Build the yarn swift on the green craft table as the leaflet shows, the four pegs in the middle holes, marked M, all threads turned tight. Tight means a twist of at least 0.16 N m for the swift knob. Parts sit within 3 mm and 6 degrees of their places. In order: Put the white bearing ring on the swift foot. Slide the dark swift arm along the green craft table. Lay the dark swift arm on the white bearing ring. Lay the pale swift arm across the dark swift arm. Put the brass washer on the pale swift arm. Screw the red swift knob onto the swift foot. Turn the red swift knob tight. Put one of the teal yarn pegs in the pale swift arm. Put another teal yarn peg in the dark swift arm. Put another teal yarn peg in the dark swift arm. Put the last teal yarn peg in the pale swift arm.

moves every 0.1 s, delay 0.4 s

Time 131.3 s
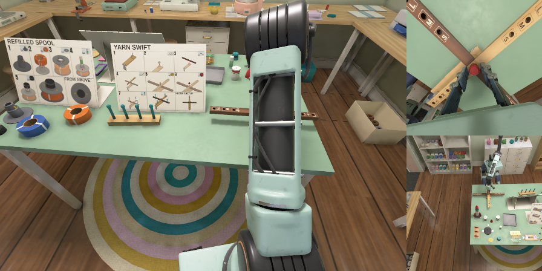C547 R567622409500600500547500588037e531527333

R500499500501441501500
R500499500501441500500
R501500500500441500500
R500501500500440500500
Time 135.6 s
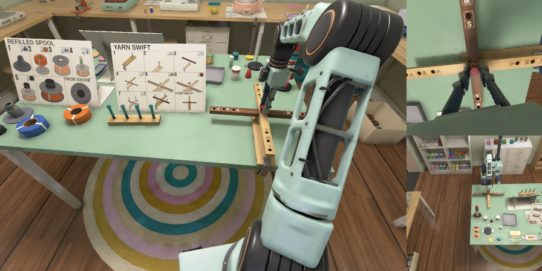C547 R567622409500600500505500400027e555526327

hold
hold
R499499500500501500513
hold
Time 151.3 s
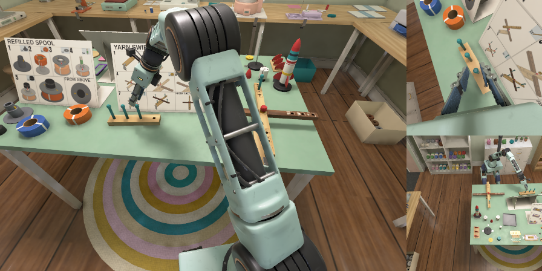C547 R434613412449585515528500596034e501526325

R500535500
R500531500
R500522500501500500500
R500513500
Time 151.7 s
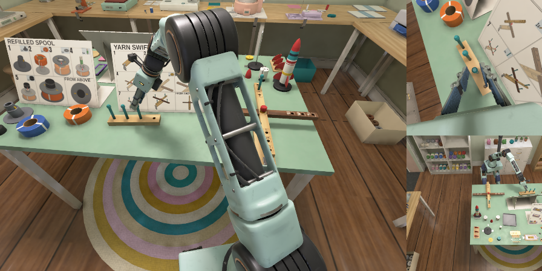C547 R434620413449585514528500596034e500528327

R500506500
hold
hold
R500499500500500500466
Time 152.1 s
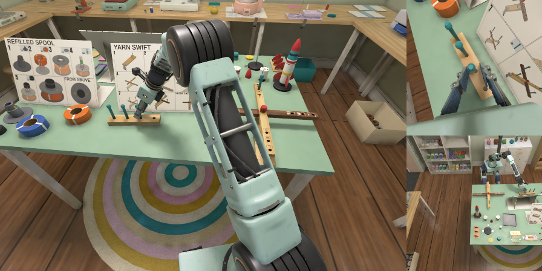C547 R434632413449585515528500596034e500532331

hold
hold
hold
hold
hold
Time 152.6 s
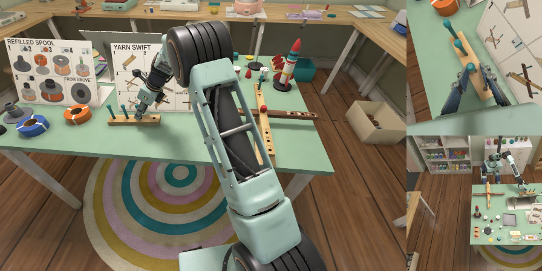C547 R434633413450585515528500596034e499533331

hold
hold
R500496500
R500490500
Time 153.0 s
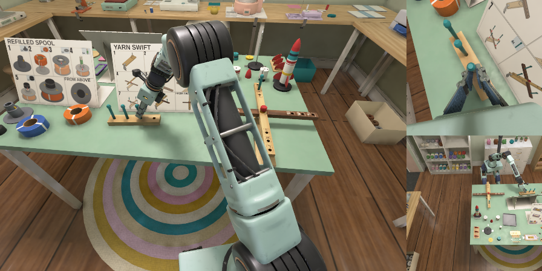C547 R434632413450585515528500596011e499533331

R500479500
R502470499
R511465499499502500500
R521464500499504501500
R536469500500505500500
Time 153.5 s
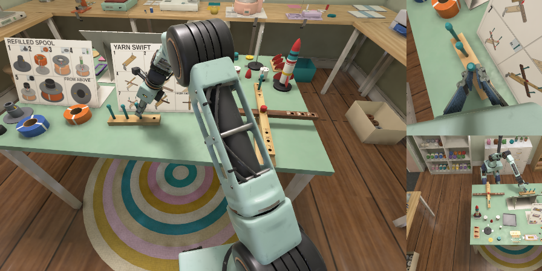C547 R434629413449585515528500596011e500532330

R548474500500507500500
R555479499499509500500
R557484499499509500500
R560487498499510499500
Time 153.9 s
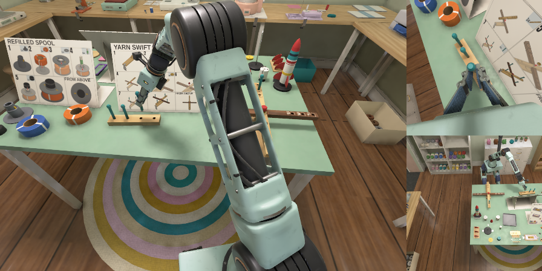C547 R440615413449585517532500595011e503525325

R561488498500510499500
R559491497500510499500
R561493497499511499500
R560495496499511500500
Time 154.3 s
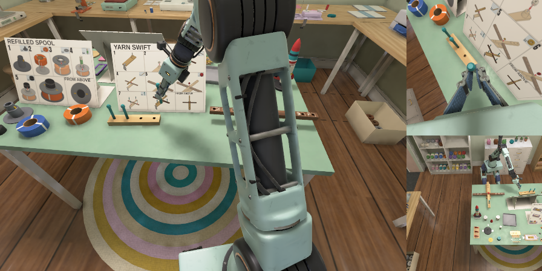C547 R464606412452584524544500590011e513515317

R559496497499511500500
R560497497500512500500
R560497497500512499500
R559498497499512499500
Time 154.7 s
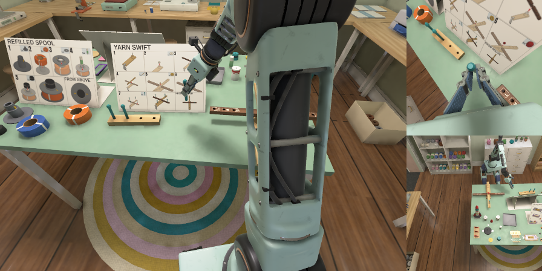C547 R490602410456585531558500582011e521509309

R558498498499512499500
R559498499500512500500
R558498499500512500500
R560499499500512499500
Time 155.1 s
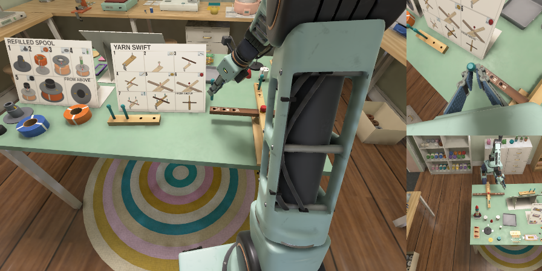C547 R516601408462585538571500570011e527506304

R560500499500512499500
R561501498500511500500
R562502498500511500500
R560504498500511500500
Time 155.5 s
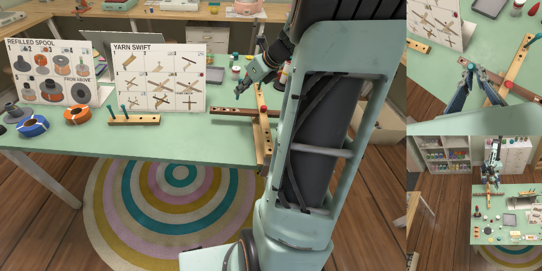C547 R541600407470585544583501556011e532505302

R560507498500511499500
R560510498500511499500
R560513497500511500500
R558516496500510500500
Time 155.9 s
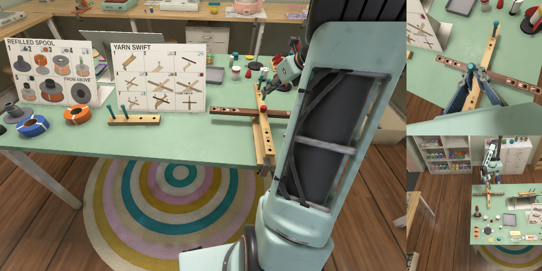C547 R568600406477585548591501542011e538506305

R553519495500509499500
R541521496500507499500
R527521497501505499500
R513515499
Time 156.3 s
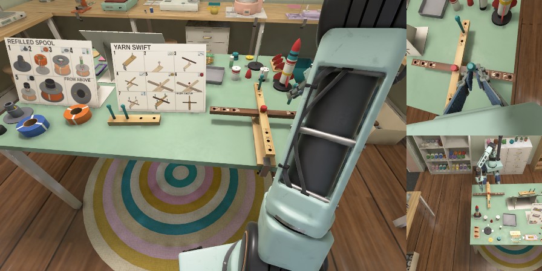C547 R593605405485585550596501527011e546511311

R503508500
R499504500
hold
R500500500
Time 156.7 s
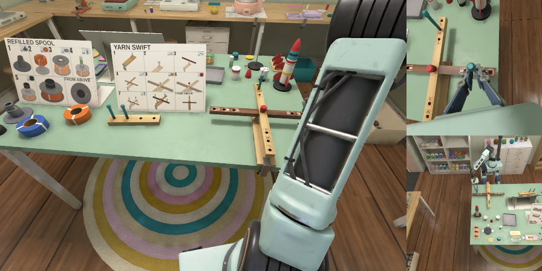C547 R609614403490585552598501518011e554517316

hold
hold
hold
hold
R501501501
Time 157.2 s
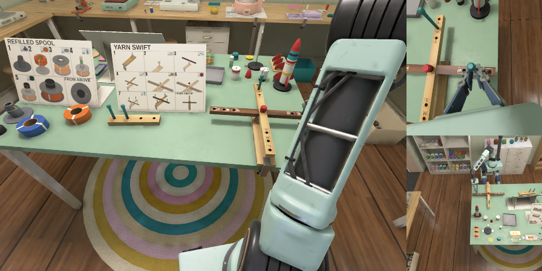C547 R609615403490585552598500518011e555517317

R501503501
R501505501
R500505500
R500505499
R500505500
R500506500
R500506500
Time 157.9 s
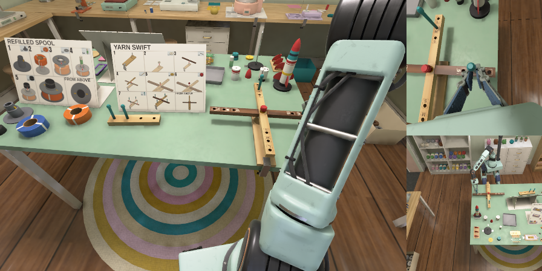C547 R609616403490585552598500518011e555518318

R500506500
R500505500
R500505500
R500504499
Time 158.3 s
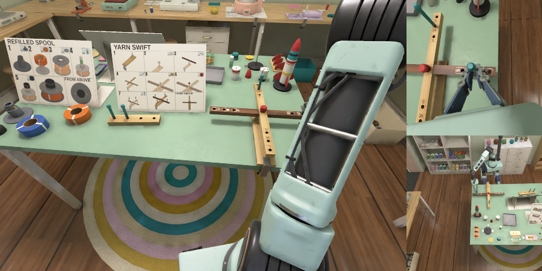C547 R609619403490585552598500518011e556519318

Re498502504
R500501500
hold
hold
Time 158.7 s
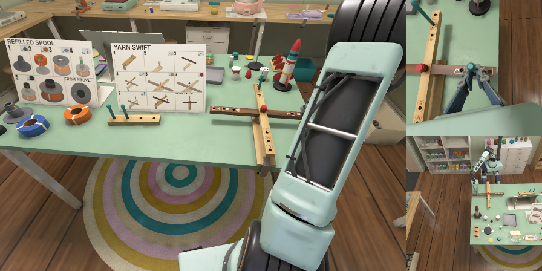C547 R609621403490585552598500518011e557519319

R500500500500500500523
hold
hold
hold
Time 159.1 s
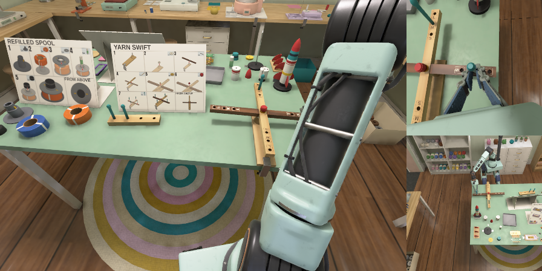C547 R609622403490585552598500518011e556520320

hold
hold
R500499500
R500493499
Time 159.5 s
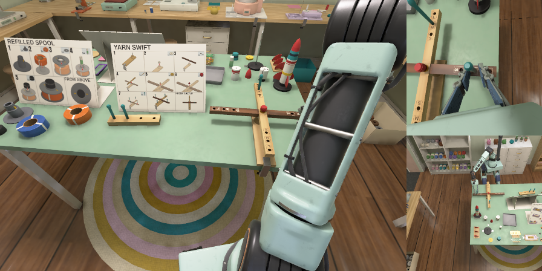C547 R609622403490585552598500518032e556520320

R501485497
R501473495
R499464494
R489462496500498500500
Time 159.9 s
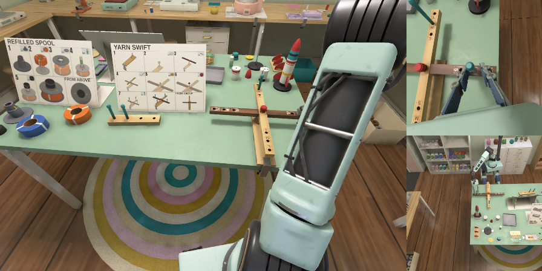C547 R609622403490585552598500518034e556520320

R478469499499496500500
R461483502499493500500
R446494503500490501500
R438501504500489501500
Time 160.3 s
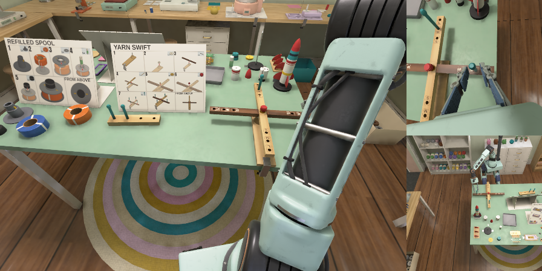C547 R609611401490585552598500518034e553516316

R438502504500489500500
R435502504500488500500
R437502503500489500500
R438503503500489501500
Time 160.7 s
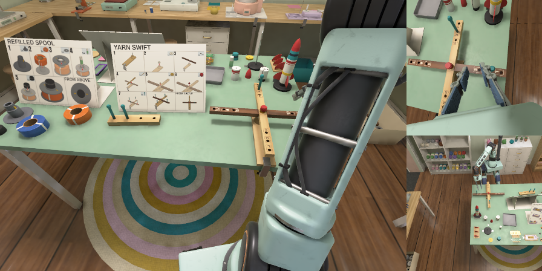C547 R594602402485585551596500527034e546510310

R437502503500489501500
R438502504500489500500
R437502504500489500500
R437503503500488501500
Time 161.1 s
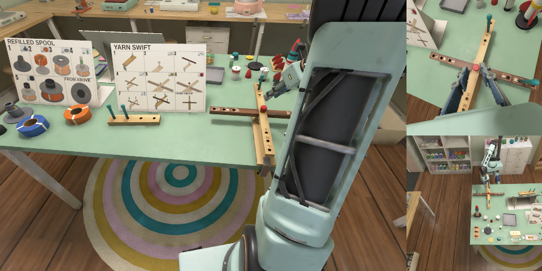C547 R566603404477585548590500543034e538506305

R437502503500488501500
R438502503500489500500
R436502504500489500500
R438503504500489501500
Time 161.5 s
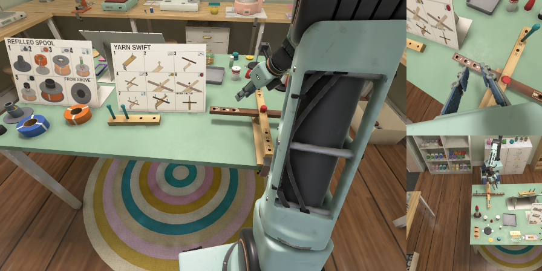C547 R539605405470585544582500557034e532505303

R438503503500489501500
R437502503500489501500
R437501503501489501500
R437502503501489501500
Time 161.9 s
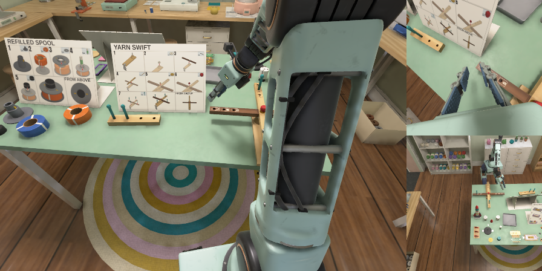C547 R512605407463585538571500570034e526506304

R437502503500489500500
R437503503500489500500
R438503503501489501500
R436502503501489501500
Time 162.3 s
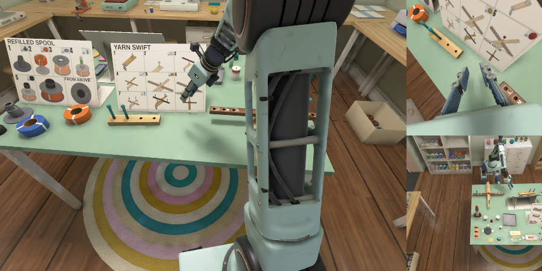C547 R485607409457585531558500581034e520509309

R437502504500489501500
R437503503500489501500
R439503503501489501500
R448505503501491501500
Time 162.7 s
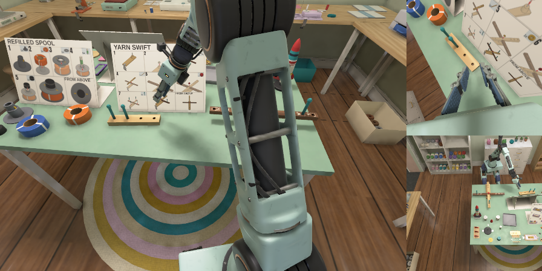C547 R457608411452585523544500590034e510515316

R462508502500494501500
R479507502500496501500
R491505501
R498503500501500501500
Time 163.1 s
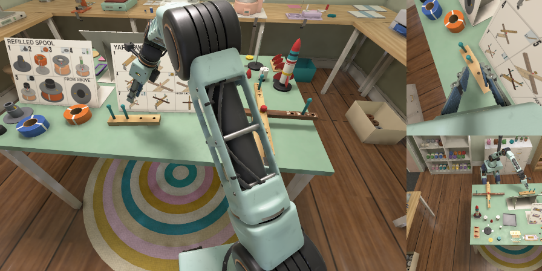C547 R430609412449585515528500596034e499526325

hold
hold
hold
hold
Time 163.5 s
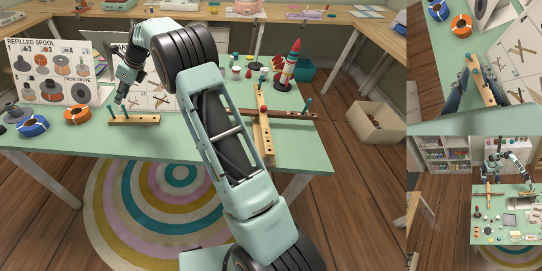C547 R419612413448585511522501598034e493534329

R500505500
R500512499
R499524499
R499532500
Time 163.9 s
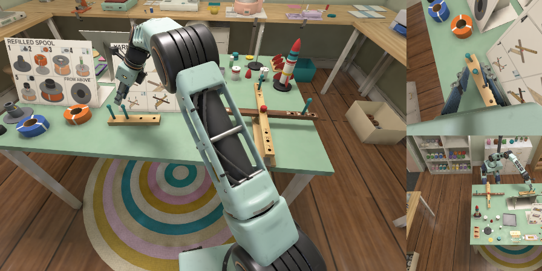C547 R419612413447584512522500598034e494533329

R500536500
R500533499
R500523499
R500514500
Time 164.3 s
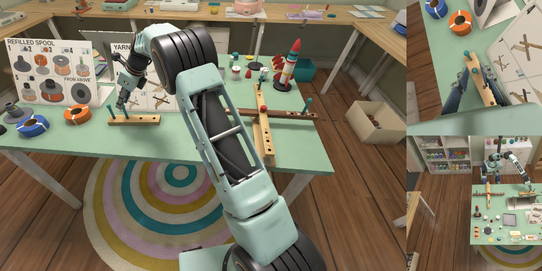C547 R418619413447584512522500598034e493535330

hold
R500501500
R500500500500500500466
hold
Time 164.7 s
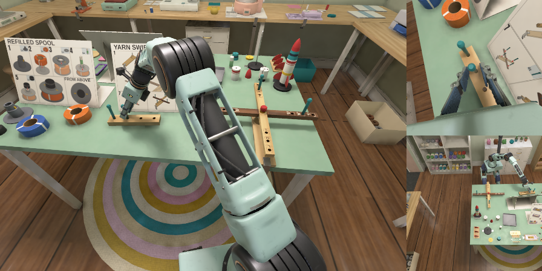C547 R419632413447584511522500598034e492539333

hold
hold
hold
hold
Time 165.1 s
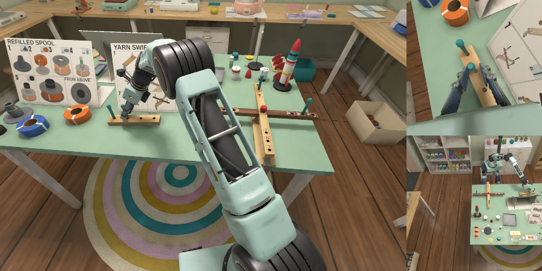C547 R418632413447584511522500598032e492540333

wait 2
R500495500
R500489500
R500478500
R502470500
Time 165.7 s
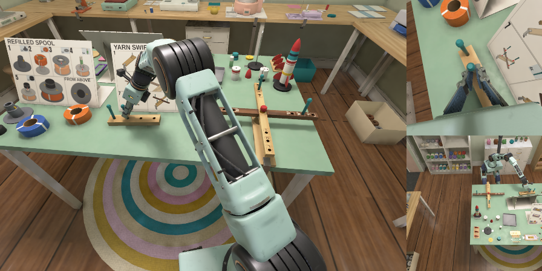C547 R418632413447584511522500598011e492540333

R511468500
R522472499500499500500
R537481500500498500500
R549490501500498500500
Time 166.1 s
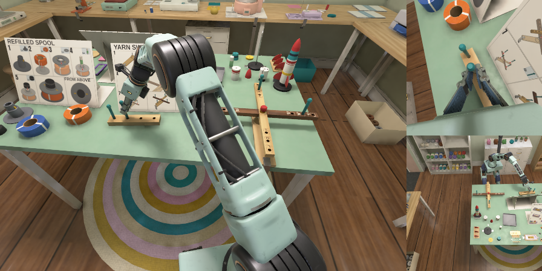C547 R419626413447584512522500598011e493538332

R556495502500497500500
R557496501499497500500
R557497501499497500500
R558497502500497499500
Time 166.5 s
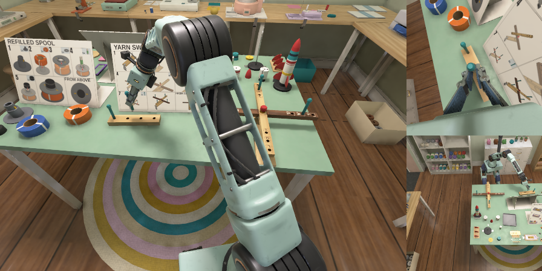C547 R431615413447584512521499598011e499530329

R557497502500497499500
R557497501
R559497501499498500500
R558496501499497500500
